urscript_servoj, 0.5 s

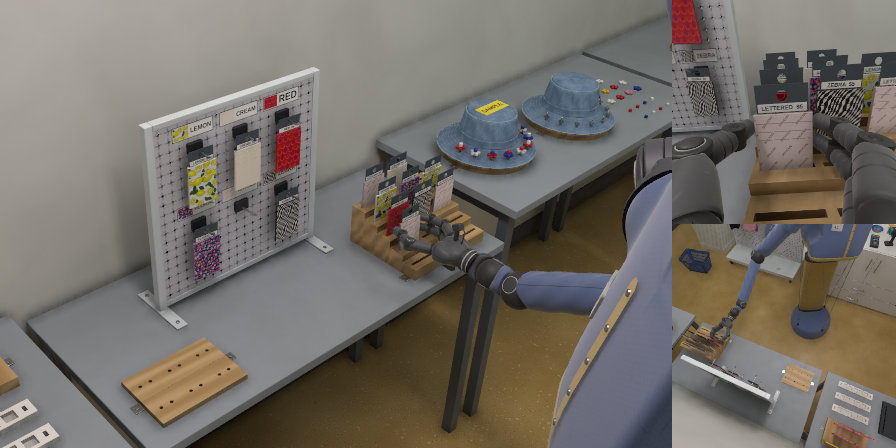R joints -21 39 13 72 21 14 146, 587 -946 871, 89 -46 -1, -46 -88 -12, 74, tips 0 -49 177, 15 46 178, -15 49 179. Torso joints 914. Base. Camera 221 834 2076, 26 -79 -56, -94 -34 5
servoj([-0.3656, 0.6723, 0.2261, 1.2595, 0.3752, 0.2488, 2.5530])
rq_move(131)
set_thumb([0.000, -0.049, 0.177])
set_index([0.015, 0.046, 0.178])
set_middle([-0.015, 0.049, 0.179])
set_torso([0.914])
set_base([0.000, 0.000, 0.0000])

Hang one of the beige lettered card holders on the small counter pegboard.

servoj([-0.4077, 0.6972, 0.2418, 1.3266, 0.3810, 0.1986, 2.5698])
rq_move(156)
set_thumb([0.000, -0.044, 0.177])
set_index([0.015, 0.044, 0.178])
set_middle([-0.015, 0.046, 0.178])
set_base([0.000, 0.000, 0.0001])
